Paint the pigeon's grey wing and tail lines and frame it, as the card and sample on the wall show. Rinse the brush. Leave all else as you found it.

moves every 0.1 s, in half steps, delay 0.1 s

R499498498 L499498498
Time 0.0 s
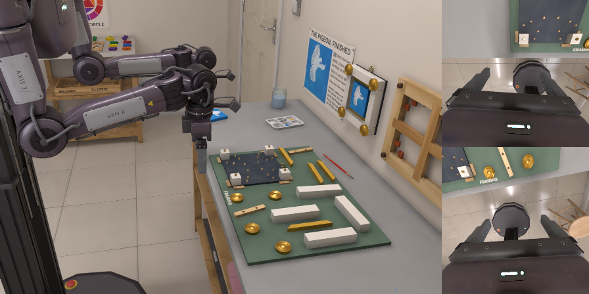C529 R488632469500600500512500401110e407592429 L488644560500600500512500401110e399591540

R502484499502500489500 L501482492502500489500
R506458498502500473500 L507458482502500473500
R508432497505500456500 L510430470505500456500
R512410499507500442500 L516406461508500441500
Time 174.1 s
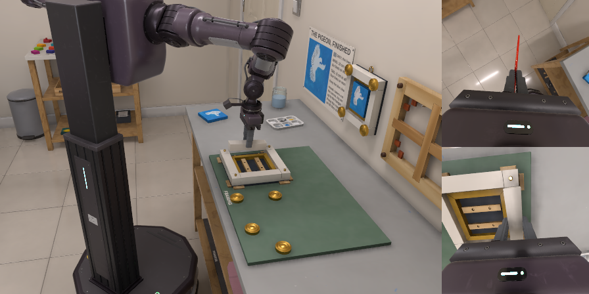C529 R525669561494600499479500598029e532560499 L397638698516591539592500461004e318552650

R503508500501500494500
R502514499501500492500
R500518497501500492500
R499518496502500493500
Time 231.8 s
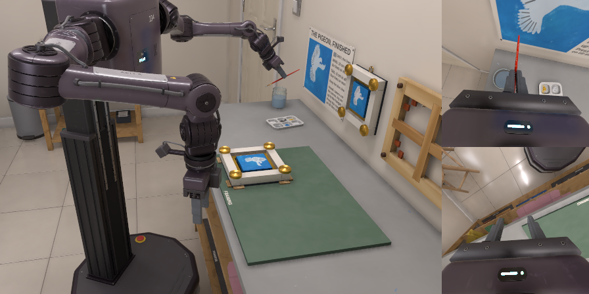C529 R490645429500600500521500598052e422556408 L576645692561576522535499406004e460585659

L512492536
L503492510
hold
hold
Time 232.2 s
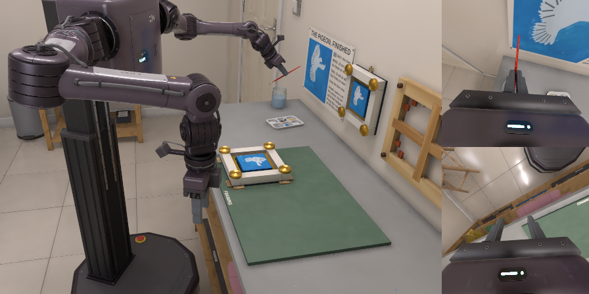C529 R490645429500600500521500598052e422556408 L578644697562574524537500407004e462584659

L508484501507500482500
L518470504515500464500
L520460507520498447500
L519454508523498438500
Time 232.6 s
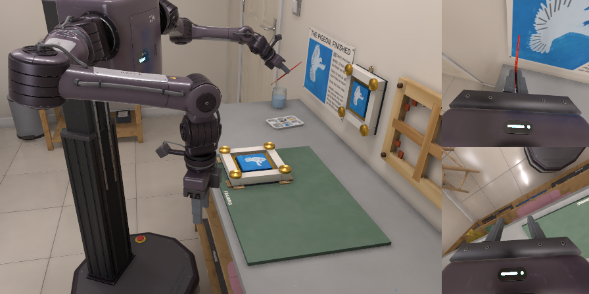C529 R490645429500600500521500598052e422556408 L582639698578555531537500407004e454591658

L513462508524500439500
L507480502522500446500
L499514498515500466500
L492544496e510528480
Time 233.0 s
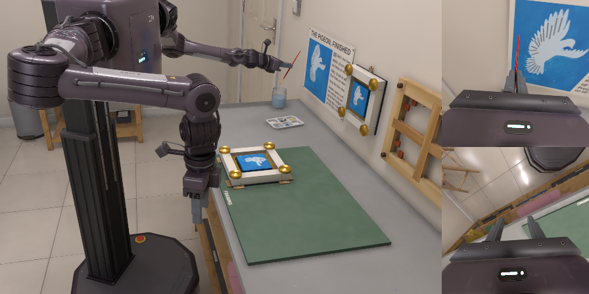C529 R490645429500600500521500598052e422556408 L584636699591521536537500407004e450600653

L487554492e509520486
L484554492e507520482
L484548492e507520482
L485540494e506518485
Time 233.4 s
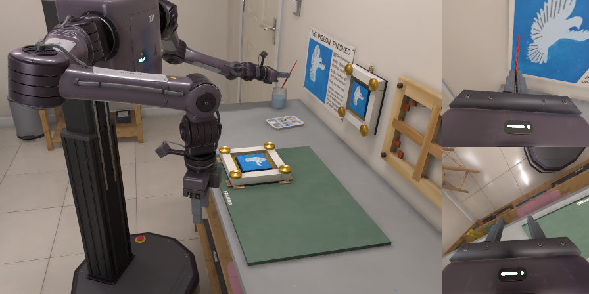C529 R490645429500600500521500598052e422556408 L581648698591518537537500407004e451606649

L491524494e506510491
L496506498e505504496
Le503500500
hold
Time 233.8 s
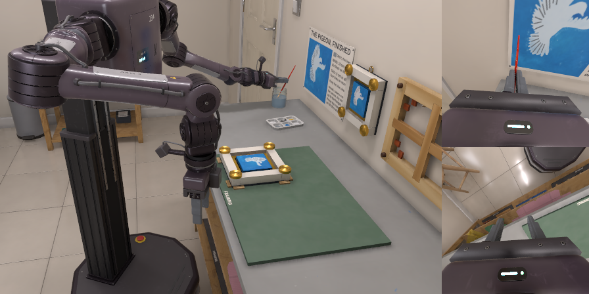C529 R490645429500600500521500598052e422556408 L580652697591518537537500407004e452608647

L496496501
L493498510
L492498516
L502496506
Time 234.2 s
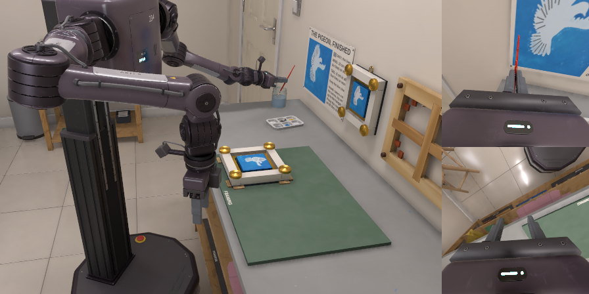C529 R490645429500600500521500598052e422556408 L579652699591518536537500407004e452608647

L512496489
L509498476
L500498473
L487498490
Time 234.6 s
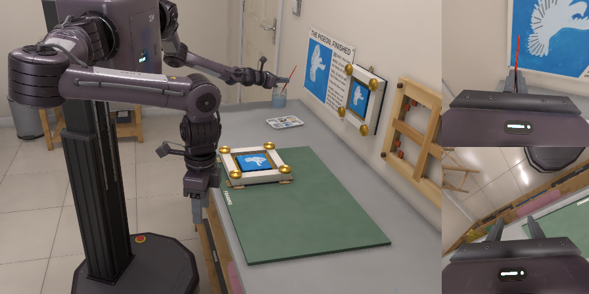C529 R490645429500600500521500598052e422556408 L581652695591518537537500407004e452609646

L481496512
L485498524
L496498525
L508498507
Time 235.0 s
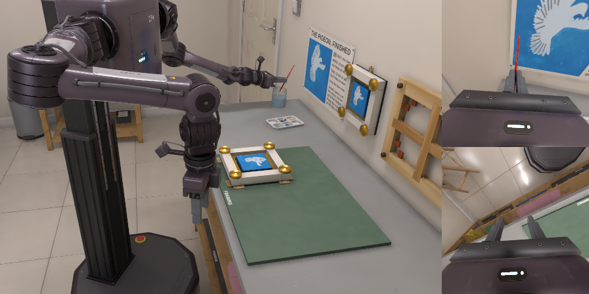C529 R489645429500600500521500598052e422556408 L579652699591518537537500407004e451608647

L515498486
L509498476
L498496474
L487496490
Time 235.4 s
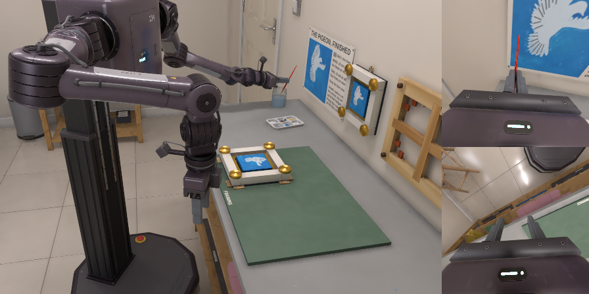C529 R490645429500600500521500598052e422556408 L581652696591518537537500407004e453609646

L481496512
L487498522
L496498525
L509498508
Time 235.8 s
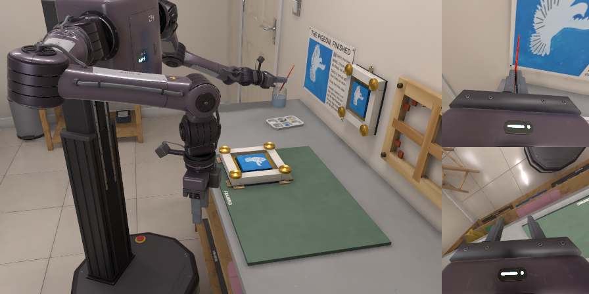C529 R490645429500600500521500598052e422556408 L579652699591518537537500407004e452608647

L515498486
L508498474
L498496474
L488496491e491498504
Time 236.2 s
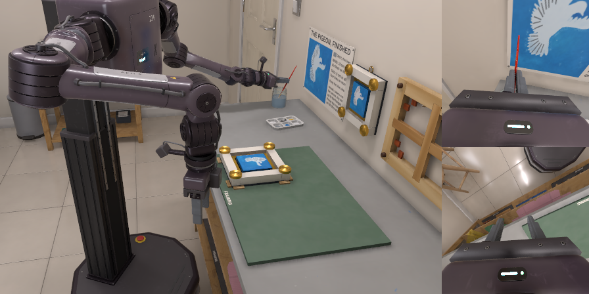C529 R490645429500600500521500598052e422556408 L581652696591518537537500407004e453609646

L481496512e493492508
L485498524e502494506
L496498525e511496502
L508498507e516502498
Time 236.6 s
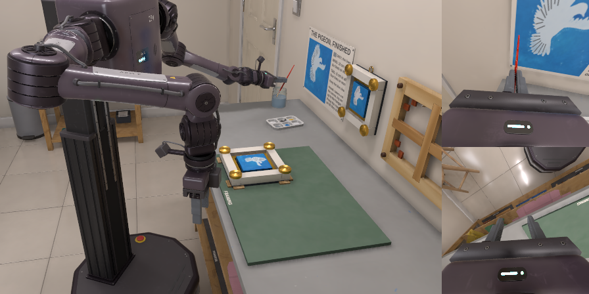C529 R489645429500600500521500598052e422556408 L579652699591518537537500407004e451608647

L515498486e514504495
L509498476e505506494
L498496474e495506496
L487496490e490502500
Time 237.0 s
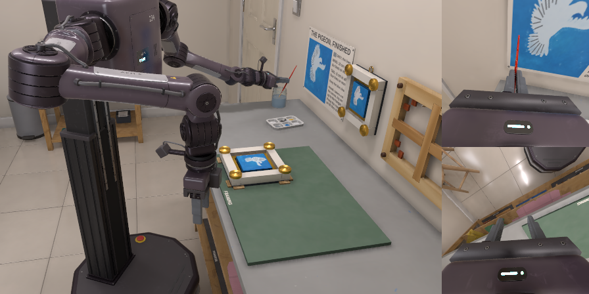C529 R490645429500600500521500598052e422556408 L581652695591518537537500407004e452608646

L481496512e491496504
L487498522e502494506
L496498525
L508498507
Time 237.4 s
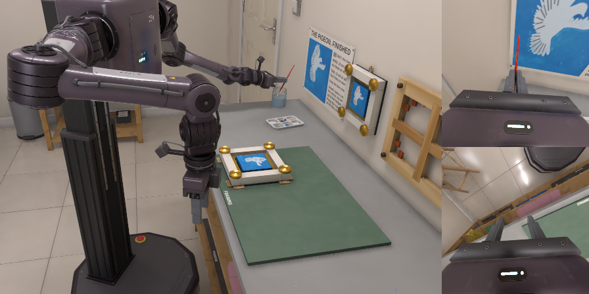C529 R489645429500600500521500598052e422556408 L579652699591518536537500407004e452607647

L515498486
L509498476
L498496474
L486496491
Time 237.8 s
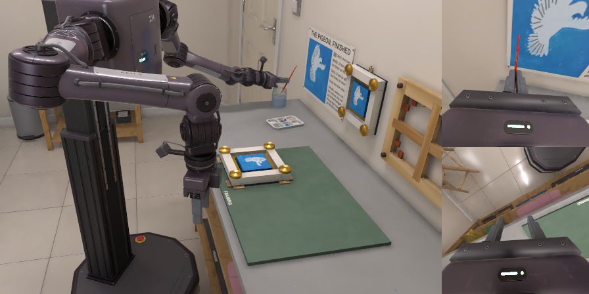C529 R490645429500600500521500598052e422556408 L581652696591518537537500407004e453608646

L483494510
L494484512
L507470510
L514462505
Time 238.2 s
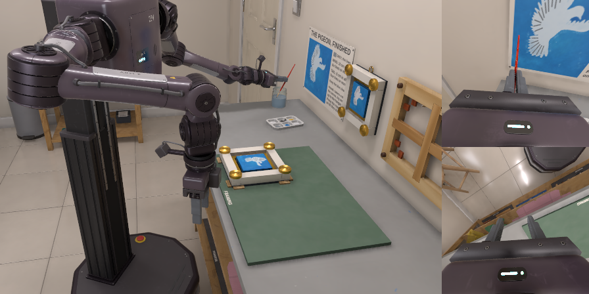C529 R490645429500600500521500598052e422556408 L580649698591518537537500407004e451607648

L514456505
L512448506
L511444504
L507448502e499478516
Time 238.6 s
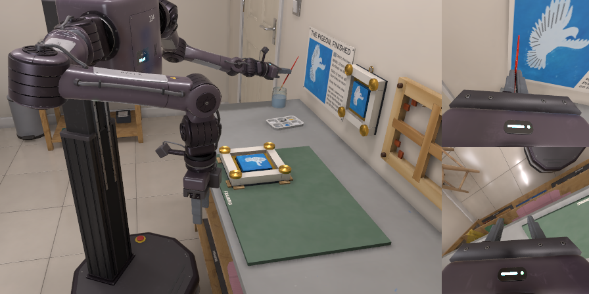C529 R490645429500600500521500598052e422556408 L583640699591518537537500407004e451604650

L503454500e497480512
L499474498e498490507
L497490500e501498502
L497498500500500497500e502502499
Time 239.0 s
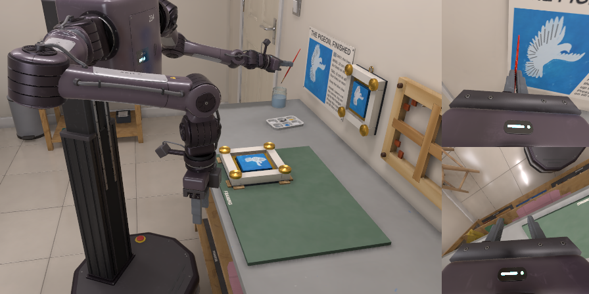C529 R490645429500600500521500598052e422556408 L584633699591518537537500407004e450600653

hold
hold
hold
hold
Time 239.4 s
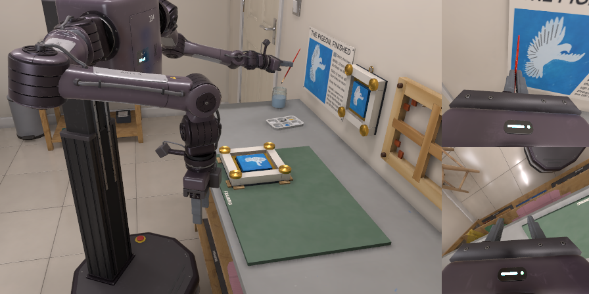C529 R490645429500600500521500598052e422556408 L584633699592517537537500407004e450601652

L482496479499500506500
L465494454496500511500
L450492433494500515500
L439494418492500516500
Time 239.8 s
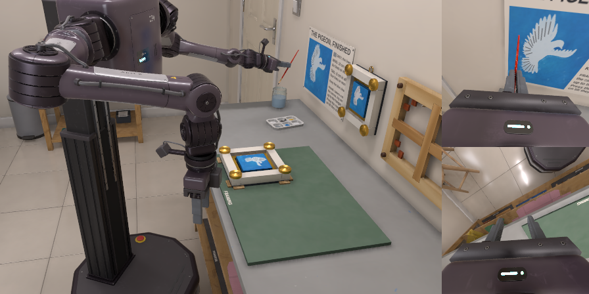C529 R490645429500600500521500598052e422556408 L578632690590525536537500407004e441599653

L435494414493500518500e436490495
L436496411493500518500e441486494
L437498412492500519500e446494488
L436498411493500520500e448518471
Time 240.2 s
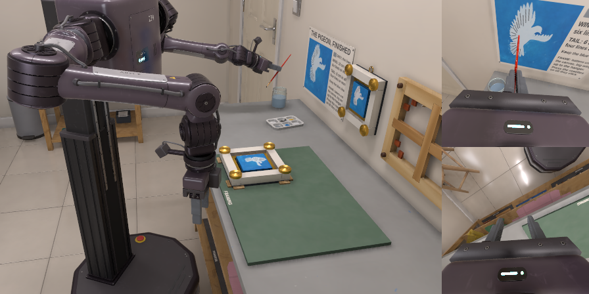C529 R490645429500600500521500598052e422556408 L564632671585539535538500407004e427598651

L434498412493500520500e452526463
L434498412492500519500e458532457
L434500412492502519500e464526462
L439500416492502519500e471512474
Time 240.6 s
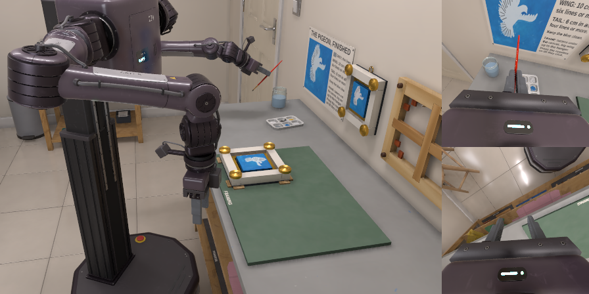C529 R490645429500600500521500598052e422556408 L549631651578553532537500407004e416603642

L451502434494500515500e482502486
L466502455494500509500
L483502478496500505500
L494502495
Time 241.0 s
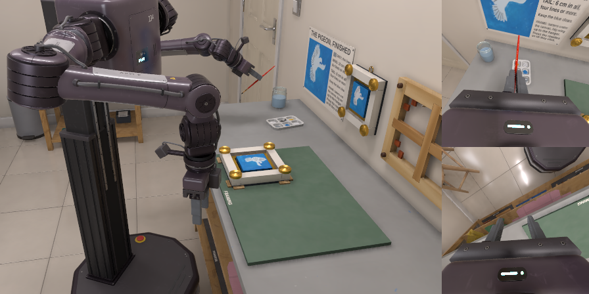C529 R489645429500600500521500598052e423556408 L541631640574560530537500407004e413604640

hold
L498500501
B500500499
B502498493
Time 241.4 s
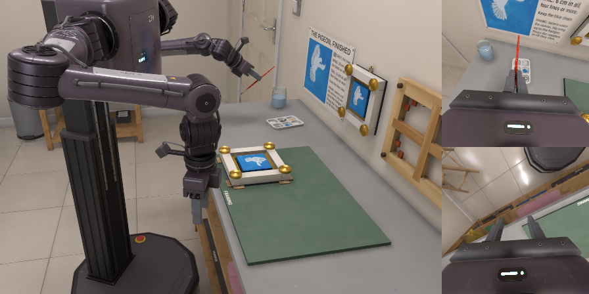C529 R490645429500600500521500598052e423556408 L541632640574561530537500407004e413604639

B505495480
B508492466
B510489453
B512486443
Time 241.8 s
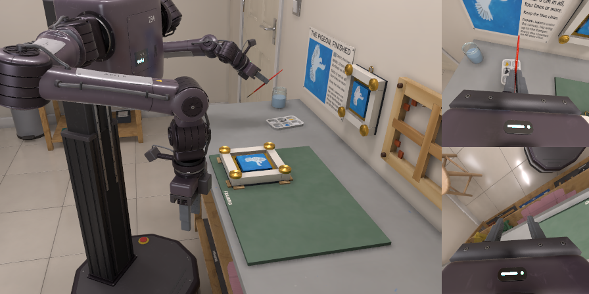C529 R480645418500600500530500595052e412556404 L552632624576561522528500404004e425604635

B514484435
B515483431
B515483429
B515483429
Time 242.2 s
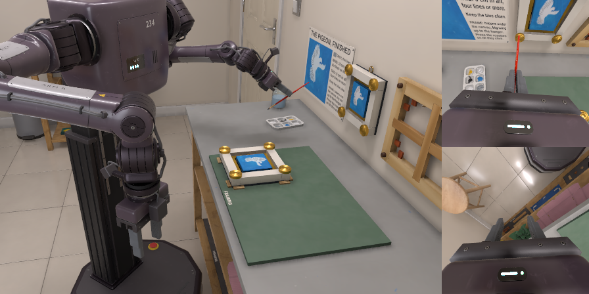C529 R457645398500600500550500587052e386556398 L570632584579561506507500400004e448604622

B514484433
B513486440
B511488449
B509490460
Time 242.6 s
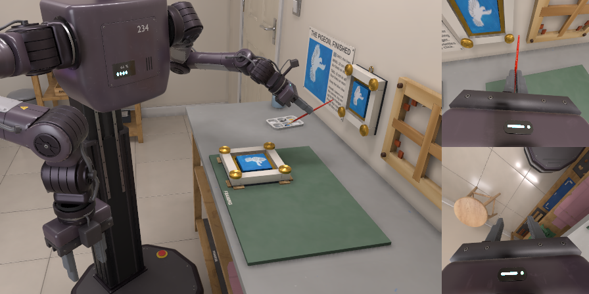C529 R434645385500600500564500577052e368556398 L578631549579561492490500400004e462604609

B506494473
B502497487
hold
hold
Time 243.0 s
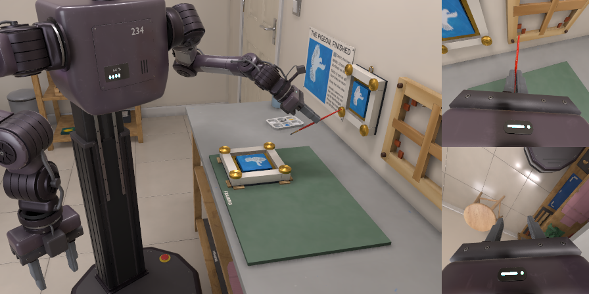C529 R424645381500600500569500572052e356556399 L579631535578561487483500401004e469604601

hold
hold
hold
hold
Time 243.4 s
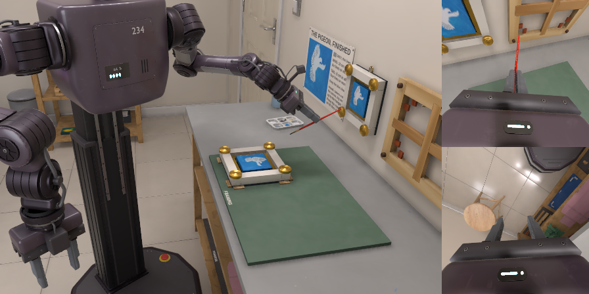C529 R425645382500600500569500572052e357556399 L579632535578561487483500401004e469604601

hold
hold
L520512513499480506500
L544530525501458512500
